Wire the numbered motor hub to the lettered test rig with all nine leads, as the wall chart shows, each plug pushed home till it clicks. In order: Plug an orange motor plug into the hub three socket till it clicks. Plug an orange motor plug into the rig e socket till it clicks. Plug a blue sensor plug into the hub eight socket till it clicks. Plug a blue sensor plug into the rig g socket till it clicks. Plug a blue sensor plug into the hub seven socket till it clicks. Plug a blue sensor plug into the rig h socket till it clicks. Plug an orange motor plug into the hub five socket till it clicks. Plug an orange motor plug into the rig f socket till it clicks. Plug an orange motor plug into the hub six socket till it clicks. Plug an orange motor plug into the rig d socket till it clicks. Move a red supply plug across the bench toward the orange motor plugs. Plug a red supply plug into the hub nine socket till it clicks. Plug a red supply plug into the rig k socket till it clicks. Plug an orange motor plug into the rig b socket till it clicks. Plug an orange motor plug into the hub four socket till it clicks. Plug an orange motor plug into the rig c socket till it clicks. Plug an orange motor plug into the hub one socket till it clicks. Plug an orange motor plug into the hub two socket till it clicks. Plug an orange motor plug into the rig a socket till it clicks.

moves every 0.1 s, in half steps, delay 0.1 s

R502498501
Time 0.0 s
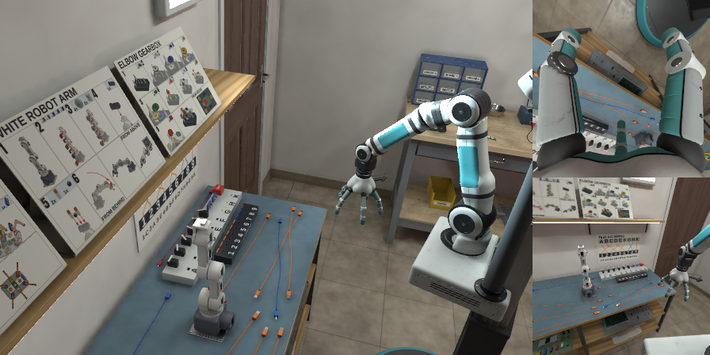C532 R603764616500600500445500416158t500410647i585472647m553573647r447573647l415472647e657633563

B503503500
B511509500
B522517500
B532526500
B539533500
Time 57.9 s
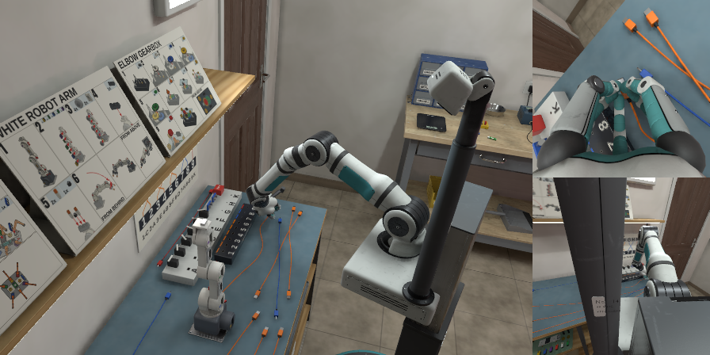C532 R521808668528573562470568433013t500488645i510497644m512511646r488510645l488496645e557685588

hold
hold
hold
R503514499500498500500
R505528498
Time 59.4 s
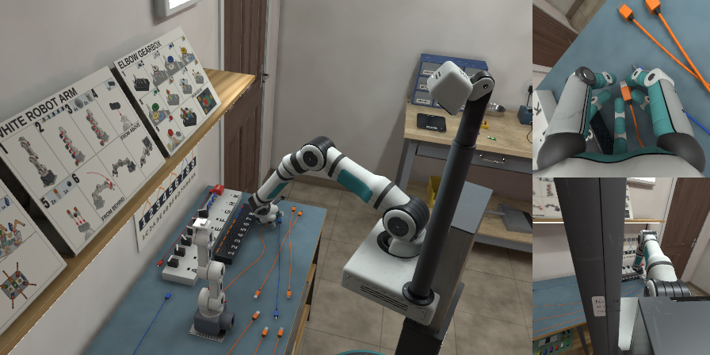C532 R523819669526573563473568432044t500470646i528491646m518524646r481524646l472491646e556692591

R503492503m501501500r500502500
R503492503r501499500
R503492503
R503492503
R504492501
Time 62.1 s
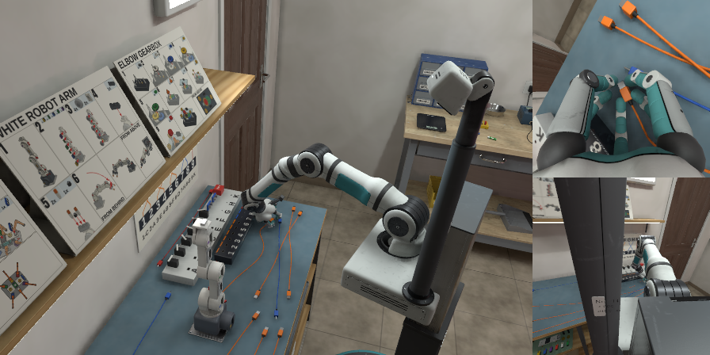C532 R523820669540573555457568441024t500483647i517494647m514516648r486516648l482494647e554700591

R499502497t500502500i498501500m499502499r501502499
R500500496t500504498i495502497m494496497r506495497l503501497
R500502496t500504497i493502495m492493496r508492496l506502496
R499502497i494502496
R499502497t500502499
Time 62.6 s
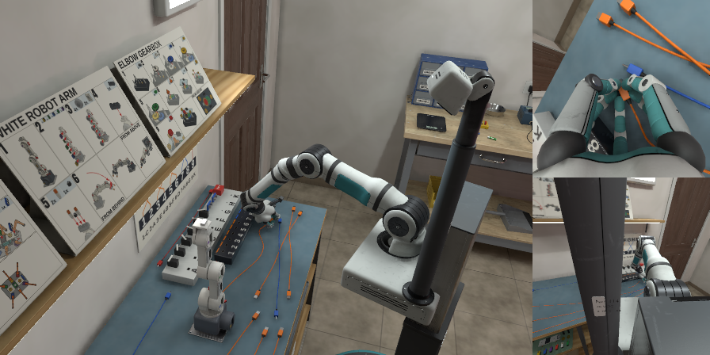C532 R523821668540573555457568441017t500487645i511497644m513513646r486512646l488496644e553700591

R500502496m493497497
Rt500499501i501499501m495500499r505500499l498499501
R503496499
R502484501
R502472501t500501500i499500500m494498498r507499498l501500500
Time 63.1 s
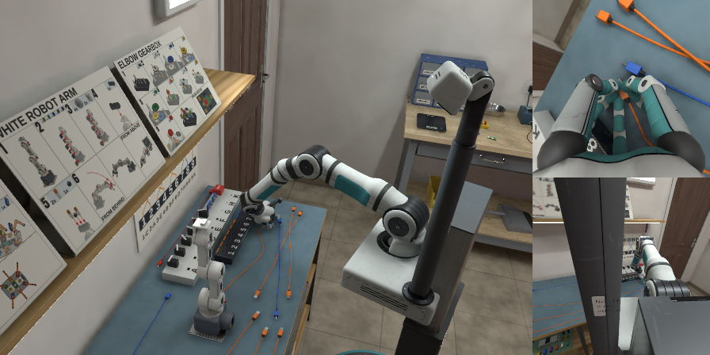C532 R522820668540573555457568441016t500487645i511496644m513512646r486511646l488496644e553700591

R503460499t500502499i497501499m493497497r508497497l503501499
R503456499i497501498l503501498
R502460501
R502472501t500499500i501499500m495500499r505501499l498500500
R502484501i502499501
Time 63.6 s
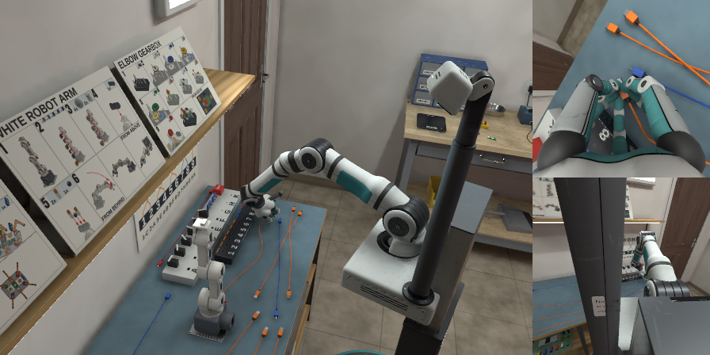C532 R522811668540573555457568441015t500488645i510497643m514511646r487511645l489496643e555692589

hold
Rt500501500i499500500m493498498r506498498l501500500
Rt500502499i497501499m493497497r507497497l503501499
hold
hold
R501478498499502502500t500499501i501499501m495500499r505500499l499499501
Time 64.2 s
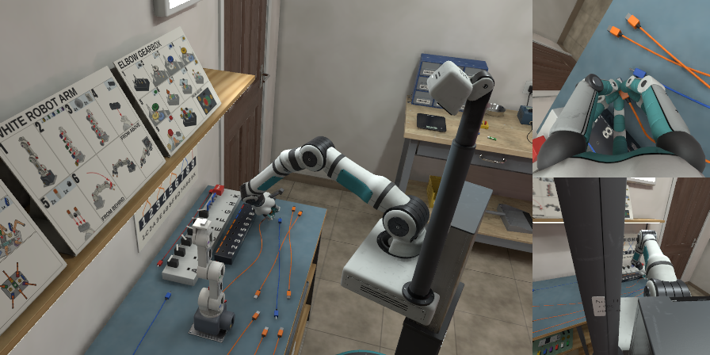C532 R522810668540573555457568441015t500488644i510497644m513511646r487511646l489497644e555692589

R498460495497506507500l498499501
R494450489492510514500t500499500m495500498
R489452485488514521500t500501499i499500499m493498497r506498497l501500499
R484460481485516527500t500502499i497501498m493497497r507497497l503501499
R483468478483518528500t500502499m493497497
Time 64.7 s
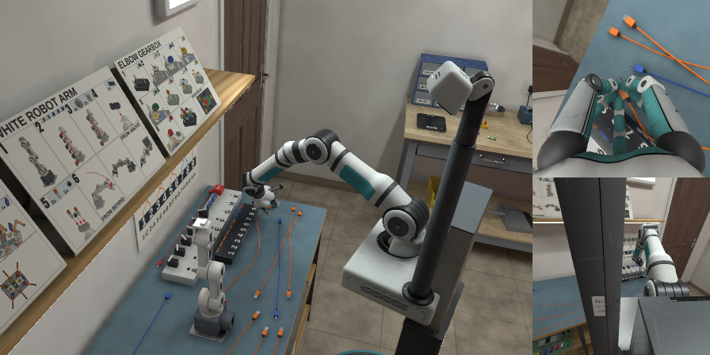C532 R519799664533583545441555441016t500487645i511497644m513511646r487511646l488496644e559680588

R482474476483520528500l502501499
R482478474483520528500t500499501i502499501m495500499r505500499l498500501
R480480473483520528500
R479482472483520528500
R479488471483520528500t500502498i497501498m493497496r507497496l502501498
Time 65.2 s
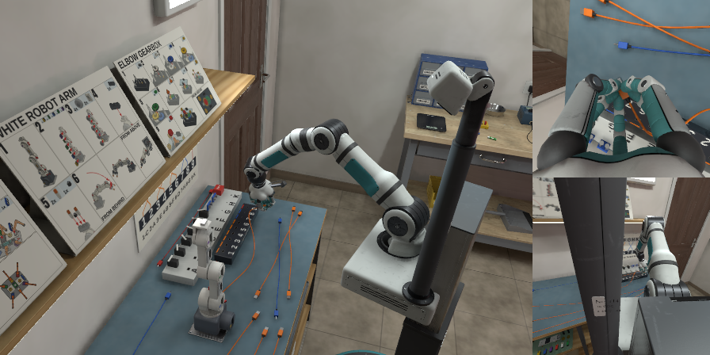C532 R513794657519594528421531447017t500486646i512496645m514512646r486511646l488496645e564672587

R477490470484520530500i497501498r507497497l503501498
R477490470484520530500m493497497
R478492468483520528500t500499501i501499501m495500499r505501499l499499501
R478492468483520528500t500499501
R476494467485520528500
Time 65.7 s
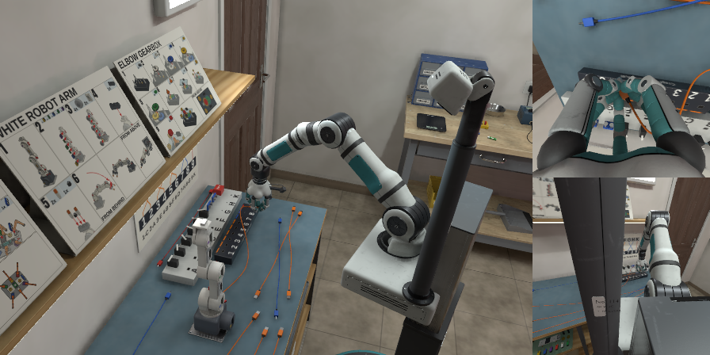C532 R506792648496599512408501461016t500487645i511496644m514511646r487511646l489496644e568667587

R476496467485522527500t500501499i499501499m493498498r506498498l501501499
R474498466485522527500t500502498i497501498m493497497r507497497l502501498
R474498466485524527500t500502499
R475498465485524527500
R473500464485524527500t500499501i502499501m495500499r505500499l498499502
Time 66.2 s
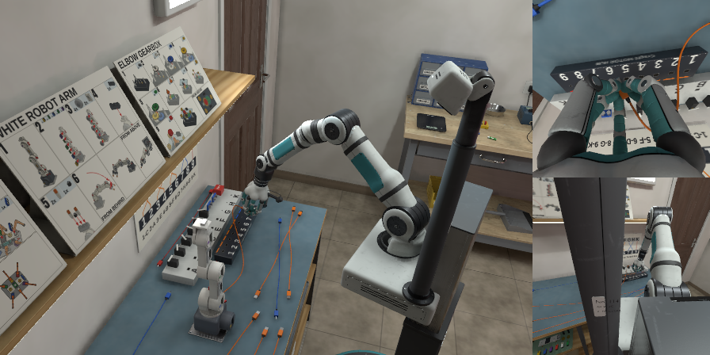C532 R498792639473596502405474484015t500487644i510497643m513511646r487511645l489496643e571663585

R471504463486524525500
R471506465486526525500
R473508466487528523500t500502499i498501499m493497497r507497497l503501499
R475512465486528520500l503501498
R474516466486528520500
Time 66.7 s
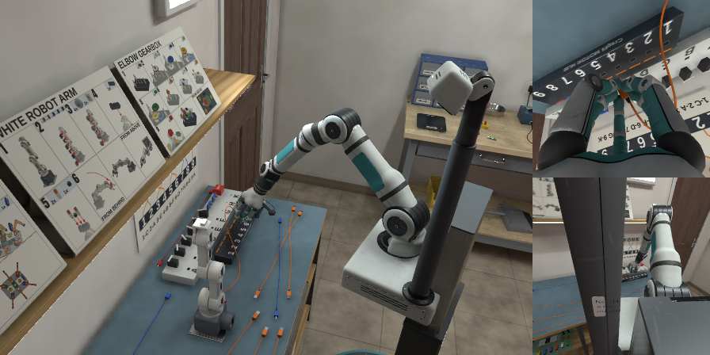C532 R488794628452588500413452514015t500487645i511497644m513511646r487511646l489496644e570663584

R477526470486528518500r507498497
R482534476488524515500t500499501i501499501m495500499r505501499l498500501
R489536485492516510500
R496532494
R501518498499502502500t500502499i498501499m493497497r507497497l503501499
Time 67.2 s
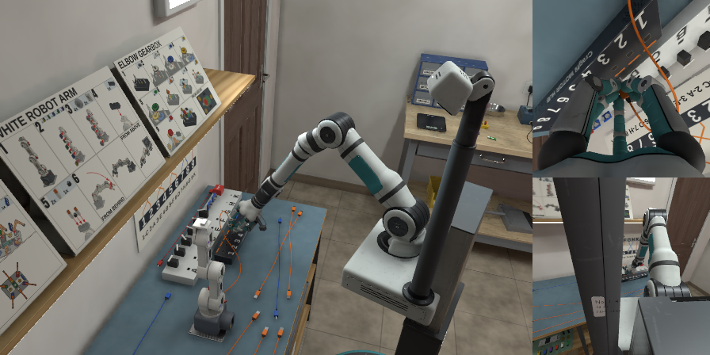C532 R483802622443582502423446533017t500486645i511496644m514511646r487512646l488496644e565668584

Ri497501498l503501498
hold
hold
Rt500499500i502499501m495500498r505500499l498499501
R502500501
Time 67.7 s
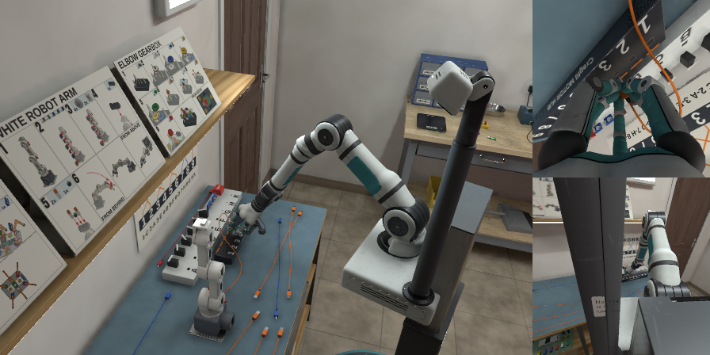C532 R483804622443582502423445533016t500487645i511497644m514511646r487511646l489496644e565668584

R501506498
R500512496t500501499i499500499m493498497r506498497l501500499
R498514495t500502499i497501499m492497497r507497497l502501499
R500512496
R498508499501502503500i498501499l502501499
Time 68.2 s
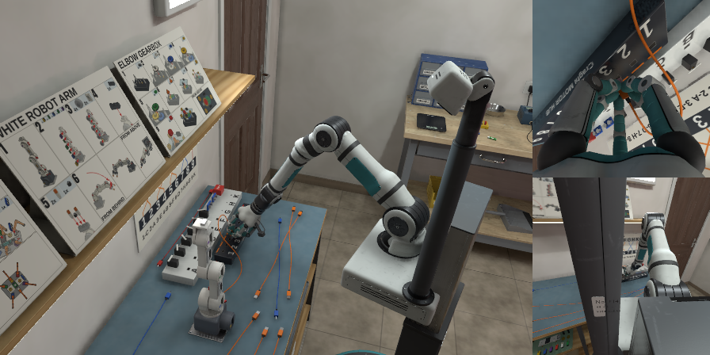C532 R483807622443582502423445533015t500487644i510497644m513511646r487511645l489496644e563671585

R497504503t500499501i501500501m495500499r505501499l499500501
R496502505500500500500
R496502505
R497502503t500502499i498501498m493497497r507497497l502501499
R497502503
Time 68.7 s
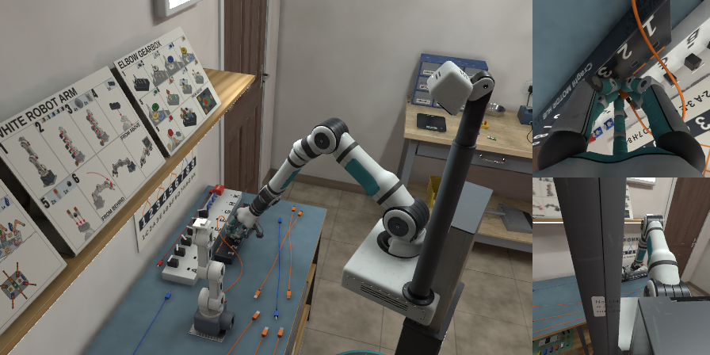C532 R481808623442582503424445534016t500487645i511497644m514511646r487511646l489496644e562673585

R497502503
R497502503
R499502502t500499500i502499501m495500498r505500499l498499500
R502502501
R503502499
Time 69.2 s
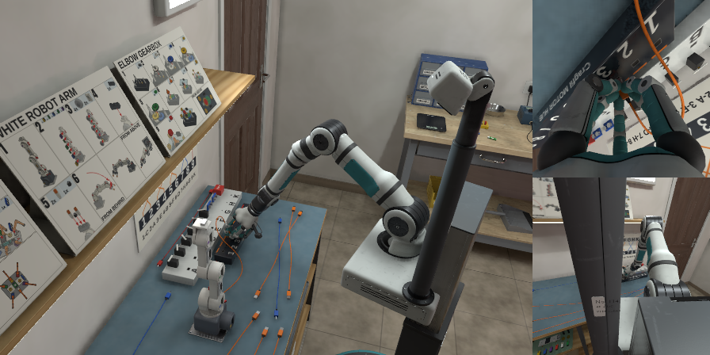C532 R480809623442581503424445534017t500486645i511497644m514512646r487511646l488496644e562674586

R503504497t500502499i498500499m492497497r507497497l502501499
hold
R505504498r507497497
R506502496497498492500
R506498496495496485500t500499501i501499501m495499499r505500499l498499501
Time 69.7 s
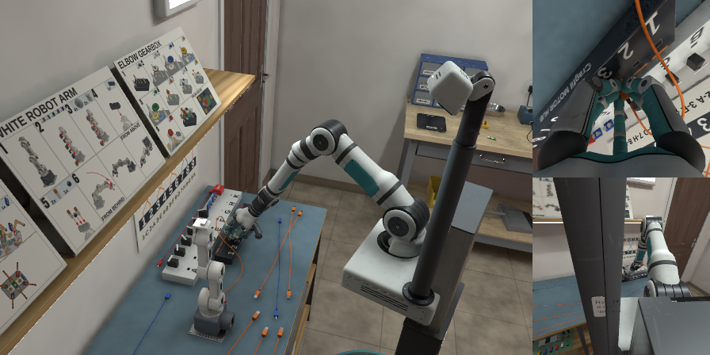C532 R481810623444583502423447534016t500487644i510497643m513512646r487511646l489497643e562674586

R503494497495496481500
R503494497493496480500
R503494499493496480500t500502499i498501499m493496497r507497497l503501499
R503496499494496476500
R503498497493496474500l503501499
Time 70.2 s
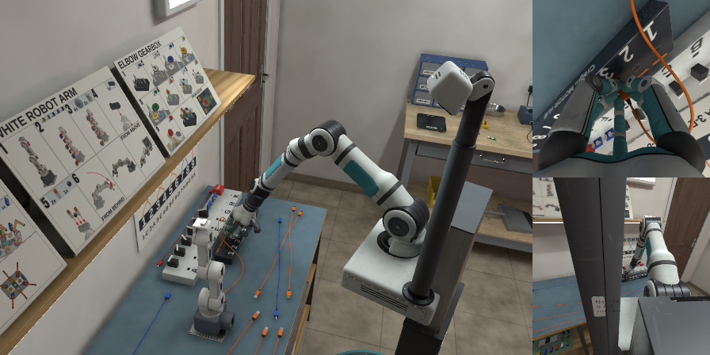C532 R481809622460592495413464533016t500487645i511497644m513511646r486512646l489497644e560675585

R503498499492490471500t500500499i500499500m494499498r506499498l499500500
R502500501492484471500t500499501i501499501m495500499r505500499l498499501
R502502501493486474500r506499499l499499501
R503502499495490479500t500503499i497501499m493497497r508497497l503501499
R503500499497502486500m492496496r508496496
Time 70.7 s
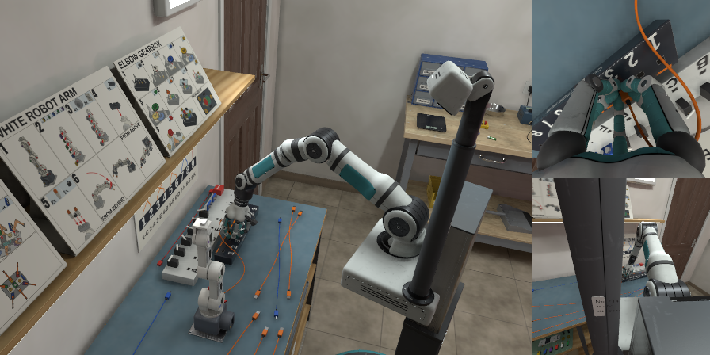C532 R482809622485598486404488525016t500487645i511496645m513512646r486511646l488496644e556683585

R504502495498514495500
R504502495500518500500
R504500495500518500500r508497497
R503500497500504500500
R502500501500490500500
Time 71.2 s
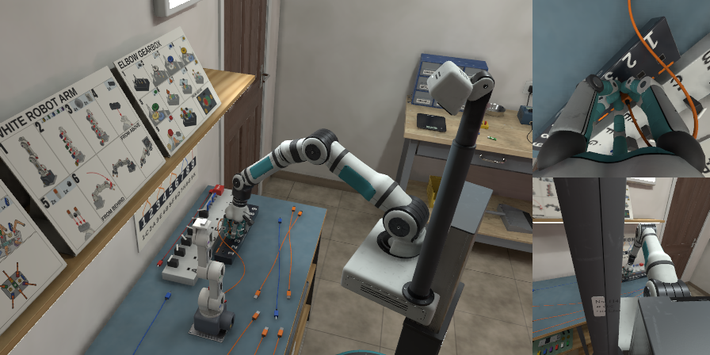C532 R482810621486598487407491534015t500488645i510497644m513511646r486511646l490497644e556682585

R502500501500488500500
hold
hold
R501500498
hold
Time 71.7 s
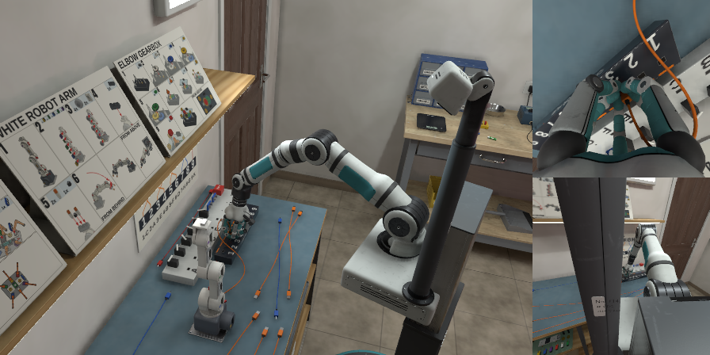C532 R482810622486598487405491531015t500488645i510497644m513511646r486511646l490497644e555683585

R499502497500494500500
R497502497500490500500
R501502496498490499500
R507502498
R508502501499504502500
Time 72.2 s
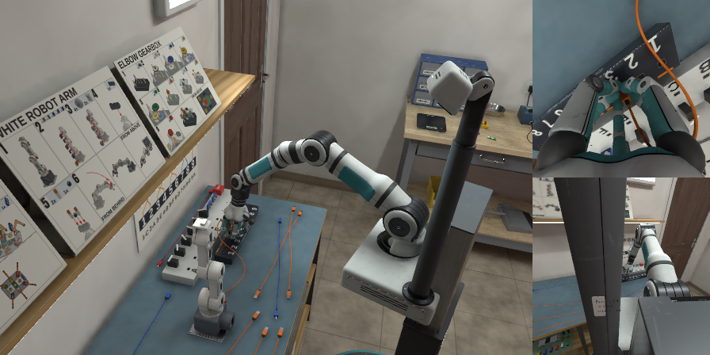C532 R482810621488598486404492525015t500488645i510497644m513511646r485510646l490497644e555684585

R504502501499512502500m493497497
R499502502500518500500
R496500500500516500500
R499500497500502500500
R501500496500490500500
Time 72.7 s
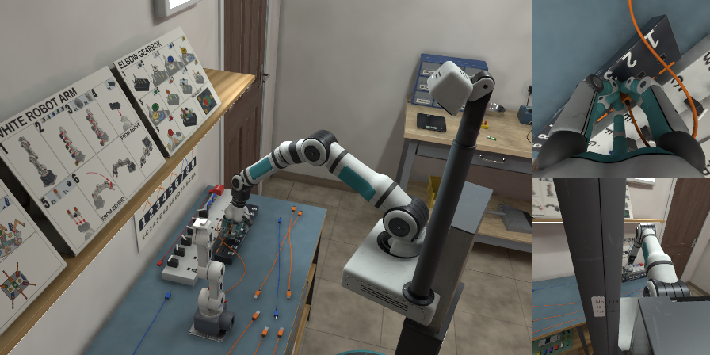C532 R482810622486598487407491534014t500488645i509497644m513510645r486511646l490497644e555683585

hold
hold
R502498501
hold
hold
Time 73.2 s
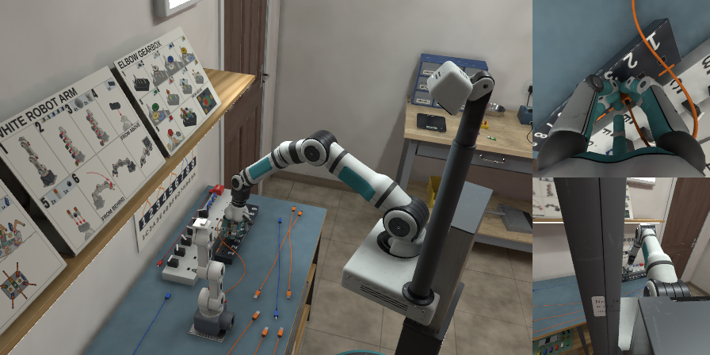C532 R482810622487598487405491531014t500488645i509497644m513510645r486510646l490497644e555684585

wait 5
Rm494497497r507496497
R503498499t500501500i499500500m494498498r506497498l501500500
Rt500499501i502499501m496500499r505499499l498499501
R503500497t500493502i508497503m499505501r501504501l492497503
R506500496t500494501i507498502m498504501r502503501l493498503
R508500497t500495501i507498502m499505501r502505501l493498502
R509500499t500496500i505499501m498506501r502505500
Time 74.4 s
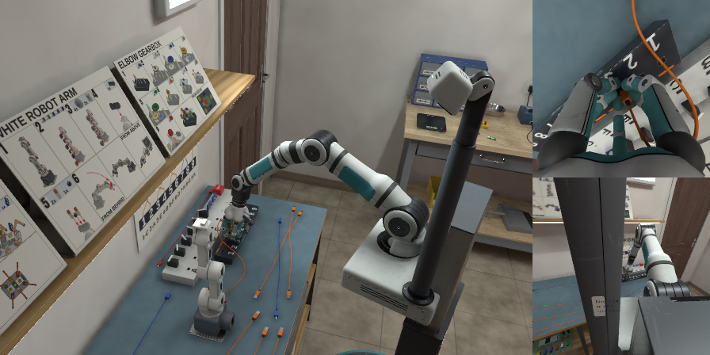C532 R482810621486598487405491531021t500482646i516495646m513513646r485513647l484495646e555683585

R510500497i504499500m499506500r503505499l496499500
R508500497t500497500i503499500m499506500r503506499l497499500
R507500498t500498500i503499500m499505499r503505499l497499500
Rt500495500i505498500m501507499r501507499l495498500
R495496502t500493500i507498500m503508499r500508499l493498500
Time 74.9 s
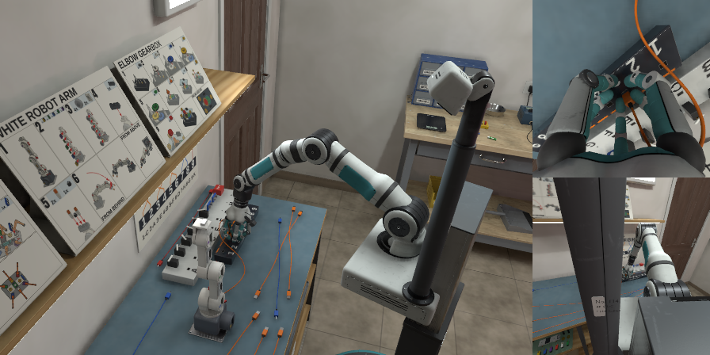C532 R484810621487598487405491531033t500477646i521493647m514521646r485521646l478493646e556682585

R483490506499498502500r499508500
R475488510m503505500
R474488511m502501500r499501500
R482490508500500500500m501499500r499497500
R492494503m500498501r499496501
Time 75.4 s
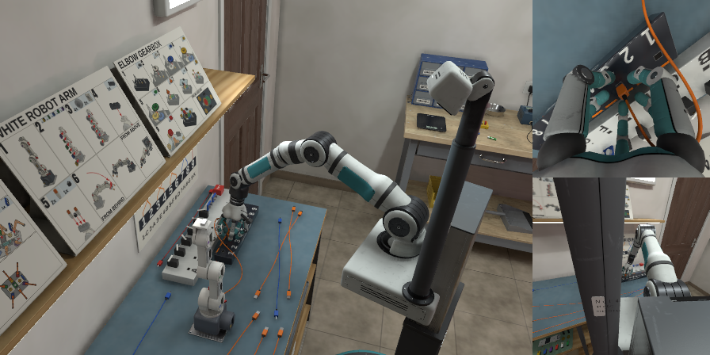C532 R478808623486598486405491530046t500471646i527492647m518527646r484527646l473491647e554686585

Rm500497501
Ri499500500m501500500r498499500
Rt500504500i496501500m499498500r501497500l504501500
Rt500505500i495501500m497496500r503495500l505501500
Rt500505500i495501500r503496500
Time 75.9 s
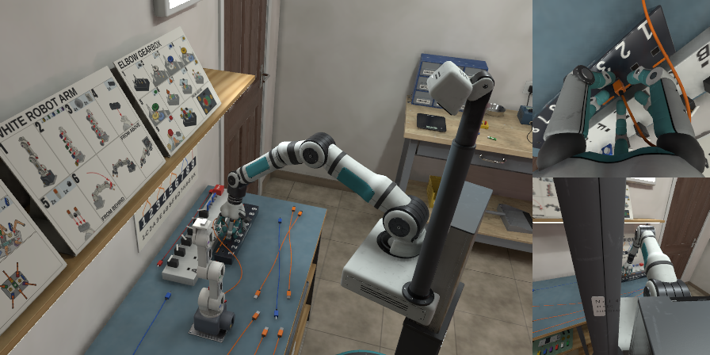C532 R478808623486598486405491530039t500474647i525492647m517524647r484522647l475492647e554686585

Rt500505500i495502500m497496500r503495500l505502500
Rt500505500i495502500m497495500r503495500l505502500
Rt500505500i495502500m497495500r503496500l505502500
Rt500505500i495502500m497495500r504495500l505502500
Rt500505500i494502500m496495500r504495500l505502500
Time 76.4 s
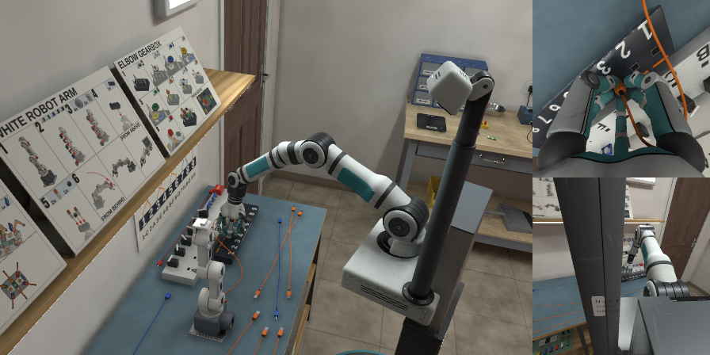C532 R478808623486598486405491530024t500482647i518494647m513517647r488516647l482494647e554686585

Rt500505500i494502500m496495500r504495500l505502500
Rt500505500i494502500m496495500r504495500l506501500
Rt500500499i494502499m496495499r504495499l506501499
Rt500499499i499500499m496495499r504495499l501500499
R502498501m496495499r501498499
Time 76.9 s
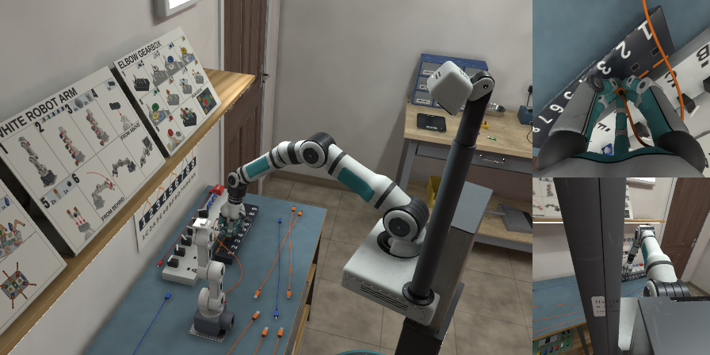C532 R478808623486598486405491530012t500484647i514496648m508511647r493510648l485496648e554686585

Rt500501500i496501499m499498500r501498499l503501499
Rt500512494i480506489m491487490r510486489l519506490
Rt500522486i468510476m483477477r519475476l532510477
Rt500527480i461513465m479470467r523469466l539512466
Rt500526481m480471469r522470467
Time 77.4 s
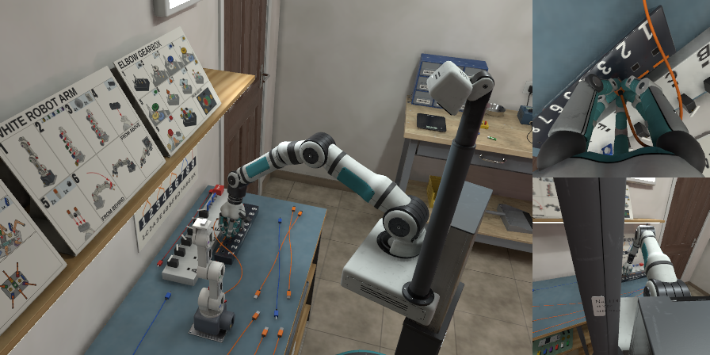C532 R478808623486598486405491530006t500486646i512497647m505508645r494508646l487497647e554686585

Rm480472470r522470468
R503496499l537511467
hold
hold
R503498499
hold
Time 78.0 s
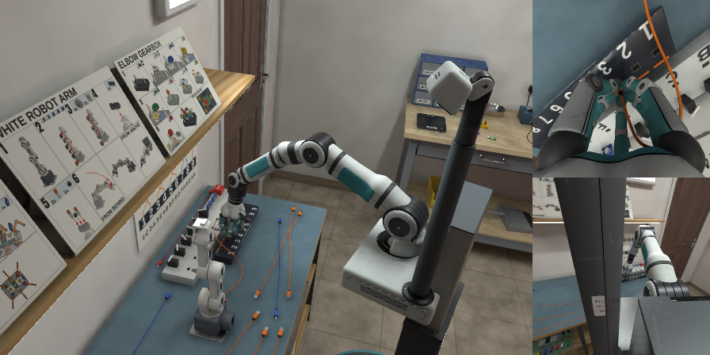C532 R478808623486598486405491530006t500486645i512497647m505508645r495508646l487497647e554686585

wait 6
R503500499
R503504499
R505508498
R505512498
R505514498
R508518497
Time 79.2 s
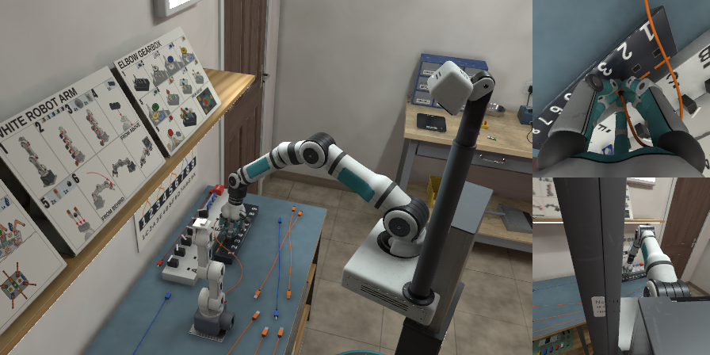C532 R478809623486598487405490530005t500487645i512497647m505508645r495508646l487497646e554686585

R508520497
R508518497
R508520497
R508522497
hold
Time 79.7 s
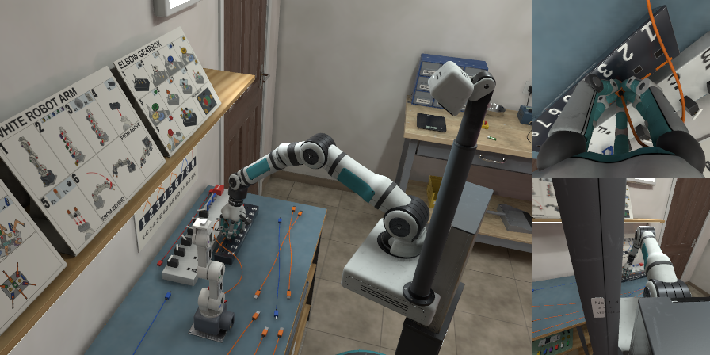C532 R478810623485598487405490530005t500487645i512498647m506508645r495508646l488498646e554687585

hold
hold
R505510498t500524483i463510468m480473471r520471470l536509470
R503500499500500500500t500515490i474507479m487482482r513481481l525506481
R503498499t500499498i496500494m500500496r500499496l504499495
Rt500489501i512495499m509512501r491512501l489495500
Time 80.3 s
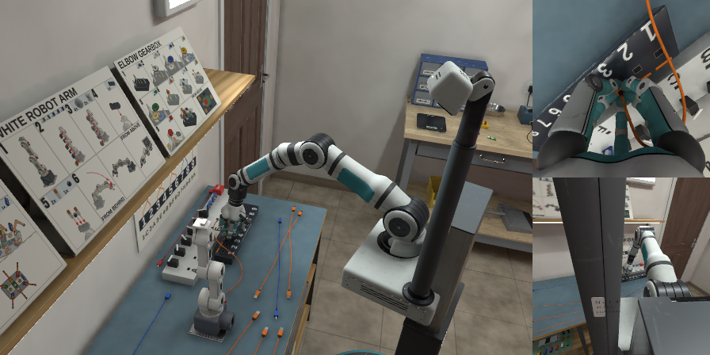C532 R478810623486598487405490530009t500485645i513497646m507509644r494509645l486497645e554686585

Rt500487502i514494500m510514502r489514502l487494501
Rt500487502i514494501m509512503r489514502l486494501
R504494501t500495501i507497501m504506501r495506501l493497501
Ri502500500r499501500l498500500
R502494501t500502500i499501500l501501500
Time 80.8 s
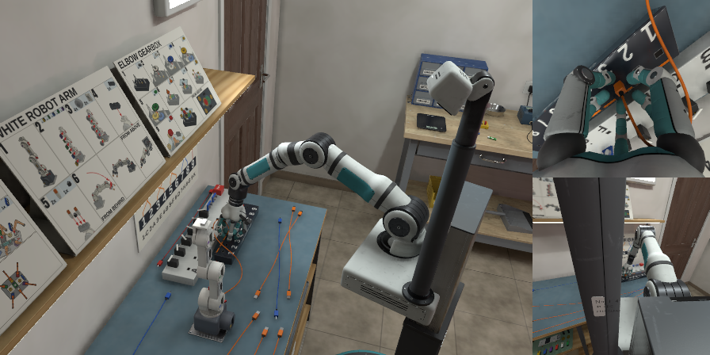C532 R478810623486598487405490530038t500472647i526491646m515521646r484522646l474491646e554686585

R502492501
R502488501
R503482499t500498500i502499500m502502500r499502500l498499500
R503472499t500494500i505498500m504505500r497505500l495498500
R503464499
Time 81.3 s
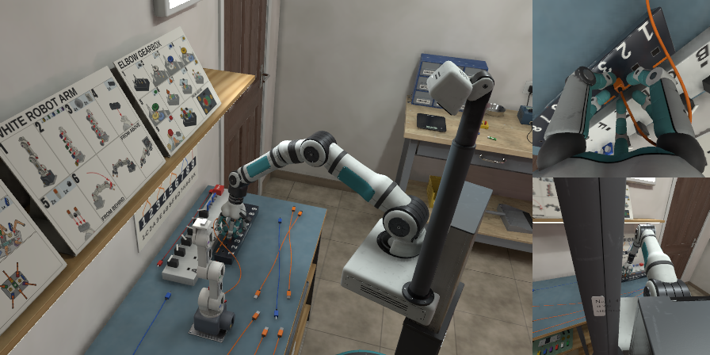C532 R478806623486598487405490530040t500472647i527491646m517523646r484523646l473491646e555683584

R509450499m504505501
R514442497m502503501
R517436496m501501501
R517436496
R519436496m499499500
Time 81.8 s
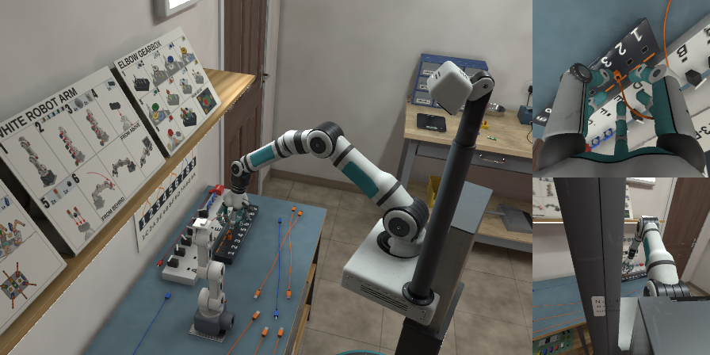C532 R481791622485598487405490530049t500468647i530490646m520527647r481526646l470490646e560672582

R517438494
R508438484495504502500
R500442468488510504500t500501500i499500500m499498499r500499500l501500500
R496466443480516507500t500503499i497501499m497496498r502497499l503501499
R494490422475520510500t500501500i500500501m499499500r500499500l500500501
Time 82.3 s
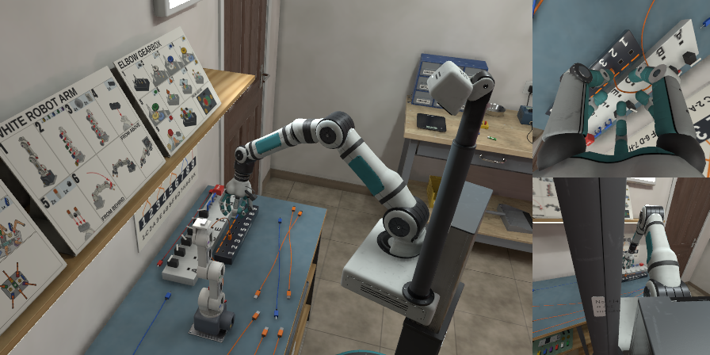C532 R482777614481596480408490538046t500469646i529490646m518525646r482525646l470490646e565662577

R492510409471524508500l500500501
R493522403469524507500i501500501
R492532400470524506500
R492536400472524506500
R492540398473524504500
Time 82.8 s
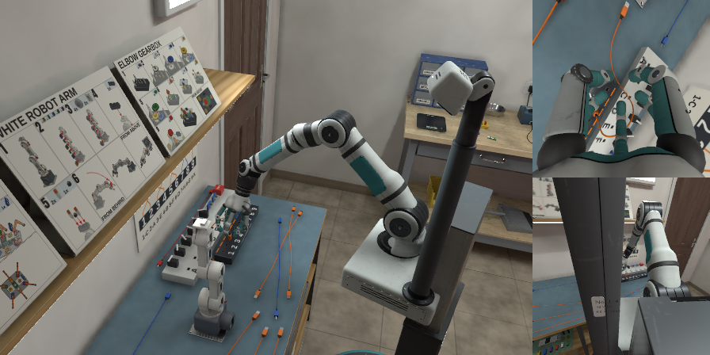C532 R479783587469587462420497560046t500469647i530490647m518525647r482525646l470490647e564660572

R492542400473524503500
R491548402473524503500
R495552403473524503500
R496556406476524501500
R495562412478524502500
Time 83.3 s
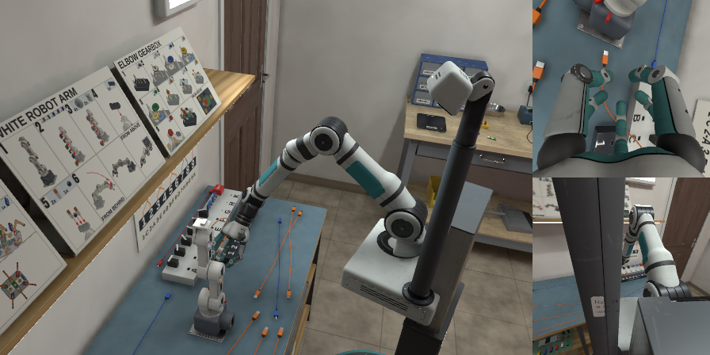C532 R476796560458576451436513575046t500469647i530490647m518525647r482525646l470490647e557665567

R496566428480520501500
R498568445485514501500
R500556468491508501500
R503540486496504500500
R505520498
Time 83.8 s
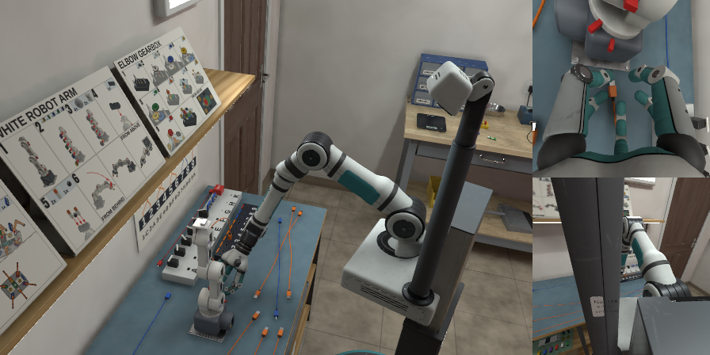C532 R474812547452570448445522580046t500469647i530490647m518525647r482525646l470490647e548677565

hold
R502498501
hold
hold
R502498501500494500500
R500498500502490501500
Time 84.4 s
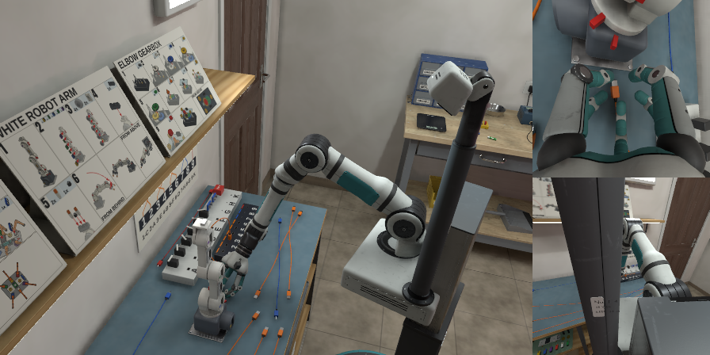C532 R475813547453570446443522579046t500469647i530490647m518525647r482525646l470490647e548678565

R498498499502486501500
R499498497501484498500
R500500500501482498500
R500500500502480501500
R498500499502480501500
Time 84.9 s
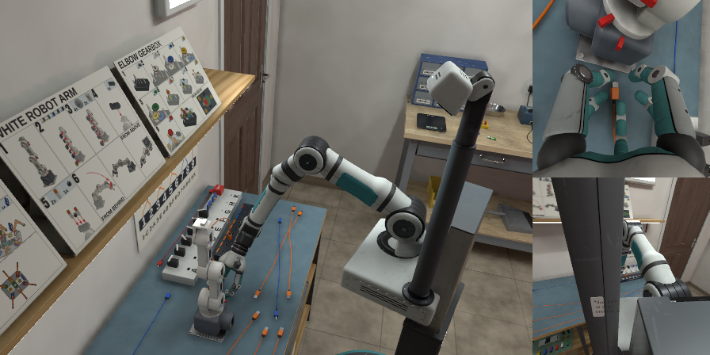C532 R474813546462571441432521570046t500469647i530490647m518525647r482525646l470490647e547681566

R498498499501480498500
R498500499501482498500
R498500499502482501500
R499502497502480501500
R499500497503480499500
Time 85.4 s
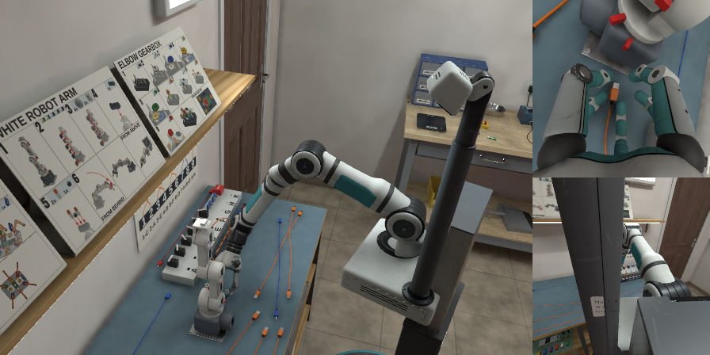C532 R473814546473572436420521557046t500469647i530490647m518525647r482525646l470490647e545685566

R498502499501480498500
R496502499500480500500
R498506499502480501500
R499508497502482501500
R499512497500488500500
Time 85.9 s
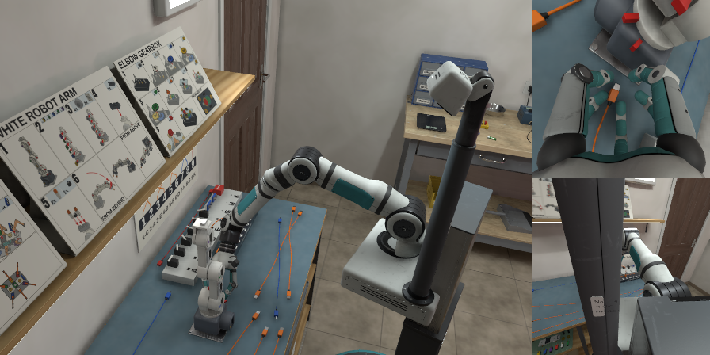C532 R472816545486573433411520541046t500469647i530490647m518525647r482525646l470490647e542691566

R503516499500494500500t500502500i498501500m499498500r501499501l502501500
R501514503t500505500i494502500m497495500r503497501l506502500
R503508503t500508500i491503500m495493500r505494500l509503500
R503502503t500510500i489503500m493491500r506492500l511504500
R503502503t500511500i489503500m493491500r506491500l511504500
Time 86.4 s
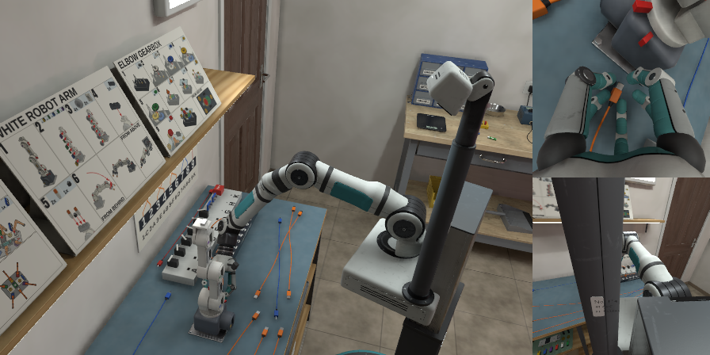C532 R472819546488573433410521539032t500477647i522493647m514519647r486520647l478492647e541694566

R502502505500500500500t500505500i494502499m496495499r500499499l501501499
Rt500505500i494502499m496495499r498500499
R502500505t500501499i496501498m498497498r502494497l506504497
R502502505t500504497i493502496m496494496r505489496l512505495
R502502505i494502496m496495496
